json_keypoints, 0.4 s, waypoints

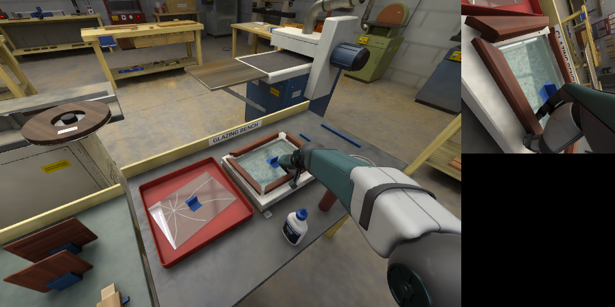R 434 519 71, 43 -13 -90, -1 99 -15, 15, tips 14 26 124, 15 67 125, 7 45 63. Base. Head 59 43. Camera -17 244 622, 38 62 -68, 85 -52 0
{"arm": {"points": [382.8, 535.4, 178.9, 434.0, 502.0, 74.1, 433.7, 536.5, 68.9], "thumb": [14.4, 26.1, 123.8], "index": [15.2, 67.2, 125.3], "middle": [6.8, 44.6, 62.6]}, "base": [0.0, 0.0, 0.000], "head": [1.024, 0.750]}

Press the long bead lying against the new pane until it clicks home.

{"arm": {"points": [382.6, 535.6, 178.9, 433.8, 497.4, 74.9, 433.6, 541.4, 68.1], "thumb": [15.4, 19.1, 123.8], "index": [15.2, 74.2, 125.3], "middle": [6.8, 43.2, 72.8]}, "base": [0.1, 0.0, 0.000]}
